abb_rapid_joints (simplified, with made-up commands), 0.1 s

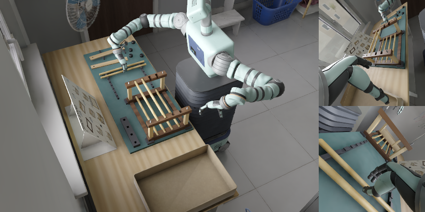R joints 49 64 -36 90 131 -89 -39, 503 -261 50, 0 0 -100, 0 100 0, 22, tips 13 22 105, 18 57 106, 4 57 105. L joints 123 144 -95 118 154 -95 -10, 299 463 281, 0 0 -100, -76 64 0, 81, tips 13 10 103, 18 -89 104, 3 -90 105. Torso joints 187. Base. Camera 962 1222 1489, -28 -58 -76, -90 43 1
T_ROB_R: MoveAbsJ [49.2,63.6,-35.6,90.2,130.8,-89.2,-38.7], v10, fine, tool0;
T_ROB_R: g_MoveTo 22.3;
T_ROB_R: Set_thumb [12.7,22.0,104.7];
T_ROB_R: Set_index [18.0,56.9,105.7];
T_ROB_R: Set_middle [3.7,56.8,105.4];
T_ROB_L: MoveAbsJ [122.6,143.8,-94.5,117.6,154.5,-95.2,-10.2], v10, fine, tool0;
T_ROB_L: g_MoveTo 80.6;
T_ROB_L: Set_thumb [12.7,10.3,103.3];
T_ROB_L: Set_index [17.8,-89.0,104.3];
T_ROB_L: Set_middle [3.4,-89.5,105.3];
Set_torso [187.4];
Set_base [0.0,0.0,0.0];

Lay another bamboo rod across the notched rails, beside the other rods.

T_ROB_R: MoveAbsJ [48.2,62.5,-35.8,89.4,129.3,-88.4,-40.0], v80, fine, tool0;
T_ROB_R: Set_thumb [12.9,22.1,104.7];
T_ROB_R: Set_index [18.0,56.8,104.9];
T_ROB_R: Set_middle [3.6,56.6,105.3];
